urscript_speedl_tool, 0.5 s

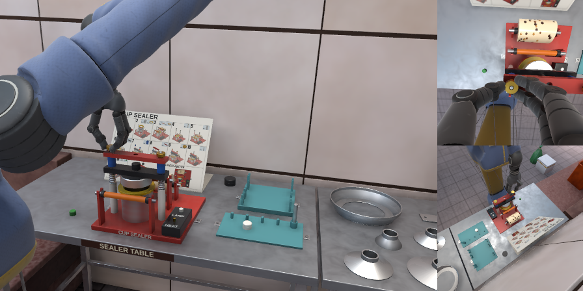R -332 398 1153, 0 100 0, 97 0 -24, 14, tips 0 -19 176, 15 17 177, -15 18 178. Base. Camera 659, 1 32 95, 100 -4 0

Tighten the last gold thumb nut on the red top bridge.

speedl(in_tool([0.003, 0.001, 0.001, 0.00, -0.01, 1.77]), a=5)
rq_move(255)
set_thumb([0.000, 0.000, 0.000])
set_index([0.000, 0.000, 0.000])
set_middle([0.000, 0.000, 0.000])
set_base([0.000, 0.000, 0.000])
